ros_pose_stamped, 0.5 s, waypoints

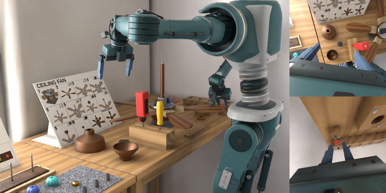R 292 -433 847, 12 -70 -70, 99 16 0, 30. L 446 297 1103, 31 -15 -94, -42 -91 0, 110. Base. Camera -469 1431 1358, 55 -80 -23, -83 -56 -1
right_pose: {position: {x: 0.2916, y: -0.4332, z: 0.8467}, orientation: {x: 0.598, y: 0.703, z: -0.248, w: 0.294}}
right_gripper: {position: 0.0302}
left_pose: {position: {x: 0.4464, y: 0.2970, z: 1.1028}, orientation: {x: 0.961, y: -0.214, z: 0.171, w: 0.038}}
left_gripper: {position: 0.1098}
base: {forward: 0.0000, left: 0.0000, turn_left: 0.000}

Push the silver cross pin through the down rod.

right_pose: {position: {x: 0.2910, y: -0.4330, z: 0.8382}, orientation: {x: 0.598, y: 0.704, z: -0.247, w: 0.293}}
left_pose: {position: {x: 0.4464, y: 0.2971, z: 1.1026}, orientation: {x: 0.961, y: -0.214, z: 0.171, w: 0.038}}
left_gripper: {position: 0.1100}
